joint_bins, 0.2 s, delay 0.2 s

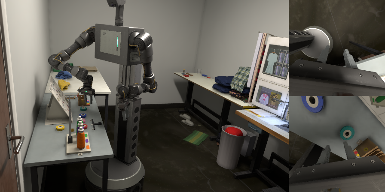R joints 53 20 -120 123 -73 -46 -2, 182 -182 79, -11 -3 -99, 28 -96 0, 43. L joints -28 -2 5 127 -41 -108 -31, 198 263 95, -9 19 -98, 91 41 0, 46. Torso joints 925. Base. Camera 1302 1229 750, -76 -57 -31, -62 78 9

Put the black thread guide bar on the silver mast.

129 125 127 126 131 121 102 107 128 128 128 128 128 128 128 106 128 128 128 128
